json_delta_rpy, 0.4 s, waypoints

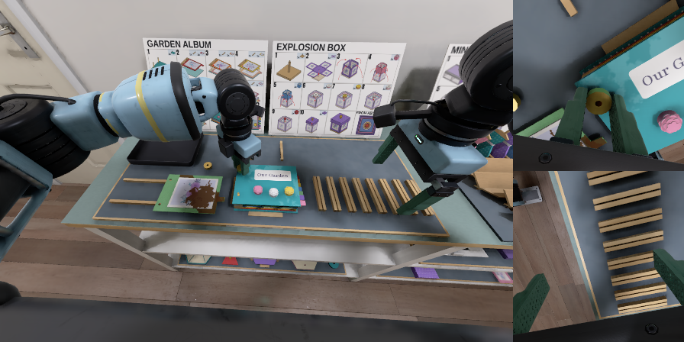R 435 -251 161, 0 0 -100, 100 0 0, 110. L 535 63 68, 0 0 -100, -72 -70 0, 25. Base. Head 3 51. Camera 224 4 439, 63 3 -78, 5 -100 0

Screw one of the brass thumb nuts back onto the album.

{"right": {"position": {"x": 0.3, "y": -0.1, "z": 0.2}, "rotation": {"roll": 0.2, "pitch": 0.2, "yaw": -0.3}}, "left": {"position": {"x": -0.1, "y": -0.1, "z": -1.9}, "rotation": {"roll": 0.0, "pitch": 0.0, "yaw": -55.2}, "grip": 0.13}, "base": {"forward": -0.6, "left": 0.2, "turn_left": 0.0}, "head": {"pan": -0.3, "tilt": 0.0}}
